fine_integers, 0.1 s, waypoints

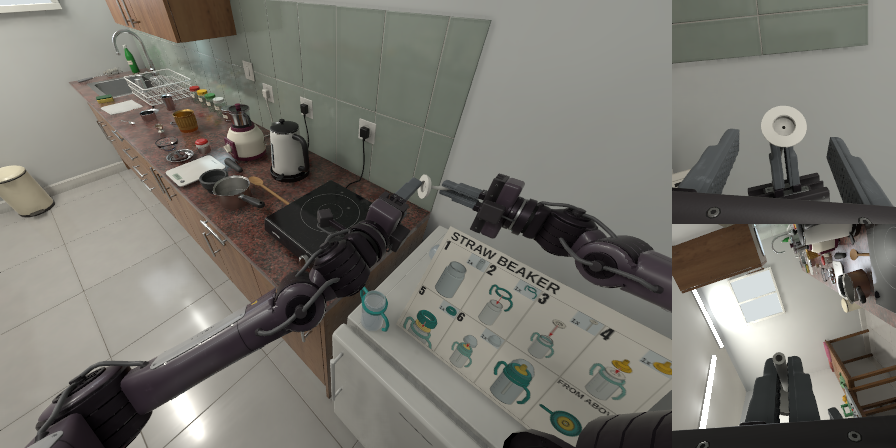R 518 -375 365, 83 56 -2, -14 17 -98, 6. L 495 -268 374, 60 -80 -1, -14 -11 98, 72. Base. Camera 134 -26 699, 70 -20 -68, -27 -96 0
51824,-37539,36476,-13398,9081,-5832,617,49493,-26769,37390,15732,3669,6361,7169,0,0,0

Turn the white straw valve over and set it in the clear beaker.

51824,-37539,36476,-13488,9016,-5857,0,51149,-28271,37390,15808,3616,6481,7169,-1,-27,9
